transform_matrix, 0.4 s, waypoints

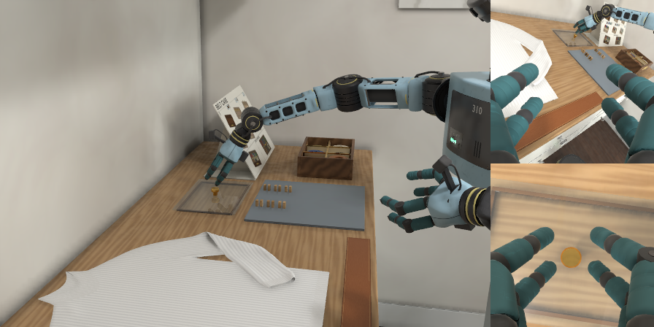R 662 -514 73, 53 -10 -84, -19 -98 0, 31, tips 19 -24 131, 19 24 131, -19 24 131, -19 -24 131. L 373 247 280, 42 -89 -20, -79 -46 41, 59, tips 19 38 131, 19 -38 131, -19 -38 131, -19 38 131. Base. Camera 771 1104 629, -12 -95 -30, -99 13 0
right matrix: 0.824 -0.187 0.534 0.662 -0.159 -0.982 -0.098 -0.514 0.543 -0.004 -0.840 0.073; gripper: 0.031; thumb: 0.019 -0.024 0.131; index: 0.019 0.024 0.131; middle: -0.019 0.024 0.131; ring: -0.019 -0.024 0.131
left matrix: 0.454 -0.788 0.416 0.373 0.008 -0.463 -0.886 0.247 0.891 0.405 -0.204 0.280; gripper: 0.059; thumb: 0.019 0.038 0.131; index: 0.019 -0.038 0.131; middle: -0.019 -0.038 0.131; ring: -0.019 0.038 0.131
base: 0.000 0.000 0.000

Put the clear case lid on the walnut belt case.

right matrix: 0.821 -0.199 0.535 0.674 -0.168 -0.980 -0.106 -0.514 0.545 -0.002 -0.838 0.052; gripper: 0.032; index: 0.019 0.025 0.131; ring: -0.019 -0.025 0.131
left matrix: 0.452 -0.789 0.415 0.373 0.010 -0.461 -0.887 0.247 0.892 0.405 -0.201 0.280; gripper: 0.060; thumb: 0.019 0.037 0.131
